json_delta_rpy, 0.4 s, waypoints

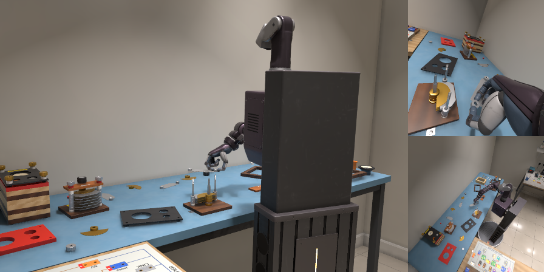R 371 65 107, -28 19 -94, 44 90 5, 5, tips 15 25 90, 16 50 92, 5 37 58, -8 33 52, -17 32 48. Base. Camera -908 605 455, 92 -36 -15, -36 -93 1

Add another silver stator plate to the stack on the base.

{"arm": {"position": {"x": -39.5, "y": 16.9, "z": 26.1}, "rotation": {"roll": 0.1, "pitch": 0.2, "yaw": 31.5}, "grip": 0.00, "thumb": {"thumb_x": 0.2, "thumb_y": 4.1, "thumb_z": -1.4}, "index": {"index_x": 0.6, "index_y": -5.4, "index_z": -2.7}, "middle": {"middle_x": 0.0, "middle_y": 0.0, "middle_z": 0.2}, "ring": {"ring_x": -0.2, "ring_y": 0.3, "ring_z": 0.2}, "little": {"little_x": 0.4, "little_y": 0.7, "little_z": -0.7}}, "base": {"forward": 0.0, "left": -0.1, "turn_left": 0.0}}
